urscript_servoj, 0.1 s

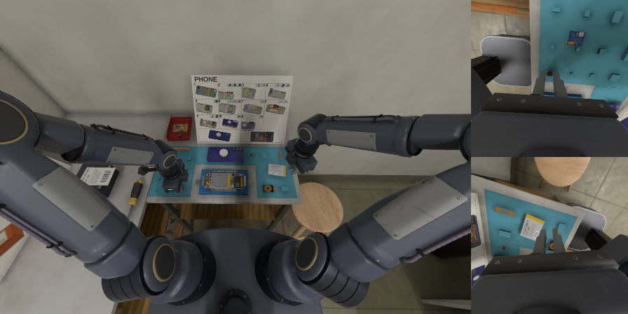R joints 25 22 32 119 -41 52 -76, 381 -217 856, 0 0 -100, -94 -35 0, 13. L joints 8 23 9 130 -44 35 -52, 335 213 800, 0 0 -100, 100 -1 0, 16. Torso joints 442. Base. Head 0 56. Camera 43 0 1444, 56 0 -83, 0 -100 0
servoj([0.4292, 0.3830, 0.5639, 2.0746, -0.7156, 0.9141, -1.3292]) # right
rq_move(226) # right
servoj([0.1415, 0.4083, 0.1595, 2.2686, -0.7664, 0.6153, -0.9041]) # left
rq_move(218) # left
set_torso([0.442])
set_base([0.000, 0.000, 0.0000])
set_head([-0.0001, 0.9767])

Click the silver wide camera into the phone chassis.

servoj([0.1385, 0.4325, 0.1468, 2.2674, -0.7905, 0.5958, -0.8932]) # left
set_base([0.000, 0.000, -0.0002])
